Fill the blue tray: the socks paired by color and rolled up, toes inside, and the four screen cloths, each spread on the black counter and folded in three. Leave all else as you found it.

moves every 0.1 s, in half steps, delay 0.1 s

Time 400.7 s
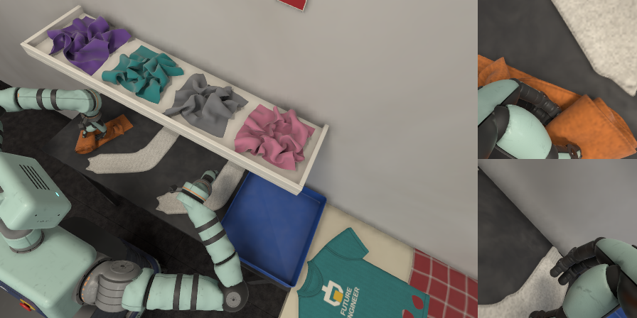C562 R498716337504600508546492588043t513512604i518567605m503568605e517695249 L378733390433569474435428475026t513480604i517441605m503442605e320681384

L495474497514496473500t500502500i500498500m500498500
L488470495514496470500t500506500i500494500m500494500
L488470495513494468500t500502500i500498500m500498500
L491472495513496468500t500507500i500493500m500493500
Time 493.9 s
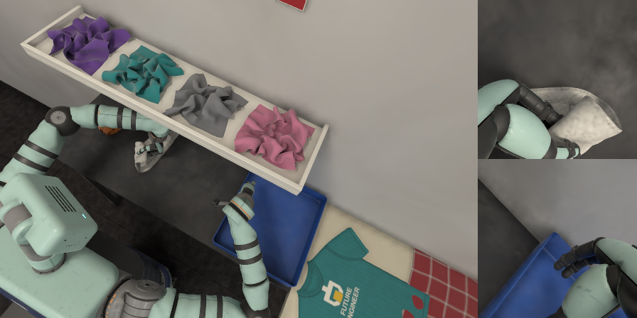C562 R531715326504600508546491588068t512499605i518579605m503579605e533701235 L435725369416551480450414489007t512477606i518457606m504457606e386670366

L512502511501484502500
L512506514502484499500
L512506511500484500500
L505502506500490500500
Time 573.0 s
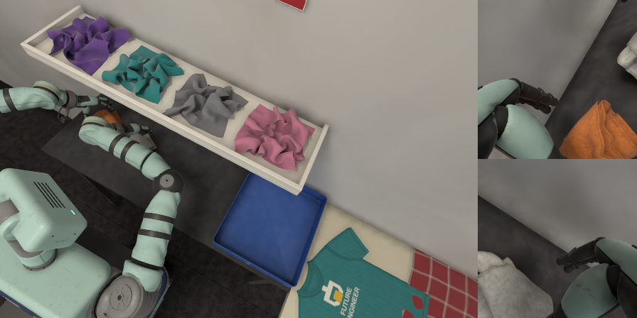C562 R428718382504600504576494564081t512489603i518587605m503589605e469680320 L388717408505600504423507436081t513510603i518411604m503411605e303664355

R491550511e477518506 L507556512
R496540501 L503542503500502500500
R500534494501500502500 L502534496
R500534494 L502534493
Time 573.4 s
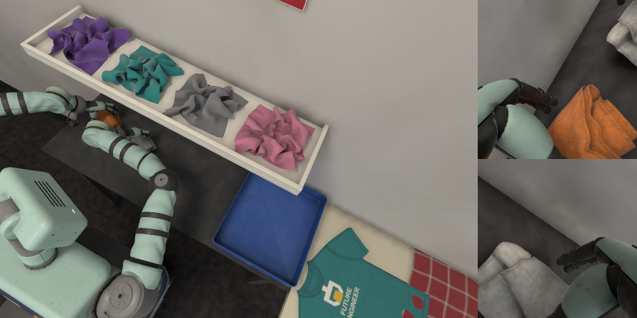C562 R426729384504600503578495562081t512489603i518587605m503589605e465683322 L389729410504600503422505438081t513510603i518411604m503411605e307667359

R500534497 L502536496
R500534497 L500534497
R500520497 L499518498
L500502497
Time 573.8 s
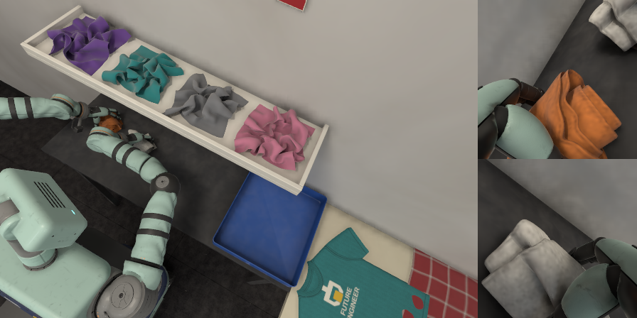C562 R426737384504600503578495562081t512489603i518587605m503589605e465689322 L389737410504600503422505438081t513510603i518411604m503411605e308669360

hold
Rt500503501i500498501m500498500 Lt500496501i500502501m500502500
Rm500499500 Lt500493502m500501500
Rt500507502i500496501m500498500 Lt500489502i499504501m500502500
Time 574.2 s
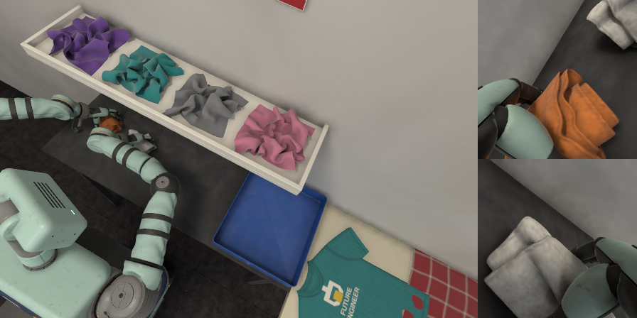C562 R426737384504600503578495562081t513491604i518586605m503588605e465689322 L389737410504600503422505438081t513508604i518413605m503412605e308669361

Rt500507502i500496501m500498500 Lt500490502i499504501m500502500
R502496496t500507502i500495501m500496500
Rt500505501 Lt500495500i500503501m500503500
Ri500497500
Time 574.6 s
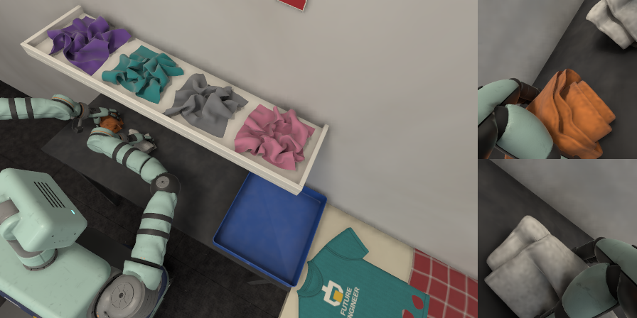C562 R426737384504600503578495562072t513498606i518581606m503585605e465689322 L389737410504600503422505438071t513498606i517416606m503414605e308669361

Rt500502500m500498500
Rt500502500i500498500 Lt500498500i500502500m500501500
Rm500498500 Li500502500m500502500
Rt500502500i500498500m500498500 Lt500498500
Lt500498500i500501500m500502500
